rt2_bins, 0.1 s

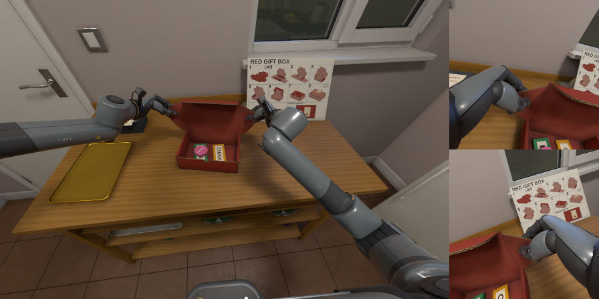R 647 -136 1023, 48 60 -64, 81 -59 5, 0, tips 16 41 123, 24 54 124, 6 55 124, -13 57 121. L 700 154 1024, 21 -73 -64, -97 -25 -4, 0, tips 17 -38 123, 24 -51 125, 6 -52 124, -13 -52 122. Base. Head -4 47. Camera 128 -6 1404, 68 -5 -73, -7 -100 0

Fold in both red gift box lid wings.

0 126 129 127 128 126 115 255 128 128 128 128 128 128 128 128 128 128 128 128 125 128 127 127 127 143 254 128 128 128 128 128 128 128 128 128 128 128 128 128 128 128 128 128
